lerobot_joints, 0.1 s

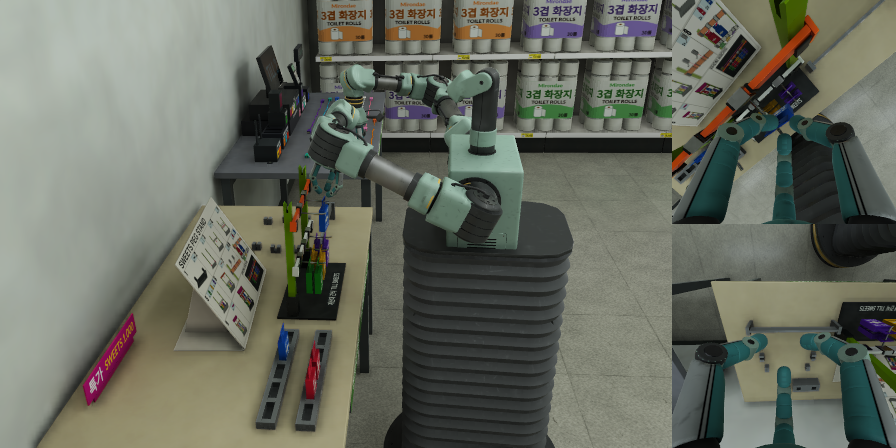R joints 136 73 -122 96 146 -120 -2, 423 -480 314, 4 5 -100, 44 90 6, 44, tips 0 -30 147, 26 15 147, -26 15 146. L joints 114 -4 -94 90 -110 95 -34, 455 -144 310, 25 -10 -96, -17 -98 6, 16, tips 0 16 147, 14 -8 147, -14 -8 147. Torso joints 345. Base. Camera 118 1583 1052, 16 -89 -44, -99 -16 -3
{"right_j1.pos": 136.1, "right_j2.pos": 72.6, "right_j3.pos": -122.3, "right_j4.pos": 96.2, "right_j5.pos": 146.4, "right_j6.pos": -120.2, "right_j7.pos": -1.7, "right_grip.pos": 31, "right_thumb_x.pos": 0.0, "right_thumb_y.pos": -30.1, "right_thumb_z.pos": 146.8, "right_index_x.pos": 25.8, "right_index_y.pos": 14.8, "right_index_z.pos": 146.5, "right_middle_x.pos": -26.2, "right_middle_y.pos": 15.2, "right_middle_z.pos": 146.5, "left_j1.pos": 113.8, "left_j2.pos": -3.8, "left_j3.pos": -94.1, "left_j4.pos": 90.2, "left_j5.pos": -110.3, "left_j6.pos": 95.0, "left_j7.pos": -33.7, "left_grip.pos": 11, "left_thumb_x.pos": 0.0, "left_thumb_y.pos": 16.0, "left_thumb_z.pos": 146.7, "left_index_x.pos": 14.2, "left_index_y.pos": -8.0, "left_index_z.pos": 146.9, "left_middle_x.pos": -14.2, "left_middle_y.pos": -7.6, "left_middle_z.pos": 146.9, "t1.pos": 344.7, "forward.pos": 0.0, "left.pos": 0.0, "turn_left.pos": 0.0}

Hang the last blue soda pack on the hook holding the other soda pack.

{"right_j1.pos": 136.1, "right_j2.pos": 72.6, "right_j3.pos": -122.3, "right_j4.pos": 96.2, "right_j5.pos": 146.4, "right_j6.pos": -120.2, "right_j7.pos": -1.7, "right_grip.pos": 31, "right_thumb_x.pos": 0.0, "right_thumb_y.pos": -30.1, "right_thumb_z.pos": 146.8, "right_index_x.pos": 25.9, "right_index_y.pos": 14.8, "right_index_z.pos": 146.2, "right_middle_x.pos": -26.5, "right_middle_y.pos": 15.5, "right_middle_z.pos": 146.5, "left_j1.pos": 118.5, "left_j2.pos": -6.1, "left_j3.pos": -98.0, "left_j4.pos": 96.6, "left_j5.pos": -116.4, "left_j6.pos": 95.0, "left_j7.pos": -30.5, "left_grip.pos": 12, "left_thumb_x.pos": 0.0, "left_thumb_y.pos": 16.7, "left_thumb_z.pos": 146.7, "left_index_x.pos": 13.9, "left_index_y.pos": -7.5, "left_index_z.pos": 147.0, "left_middle_x.pos": -14.2, "left_middle_y.pos": -7.7, "left_middle_z.pos": 147.0, "t1.pos": 344.7, "forward.pos": 0.1, "left.pos": 0.0, "turn_left.pos": 0.0}
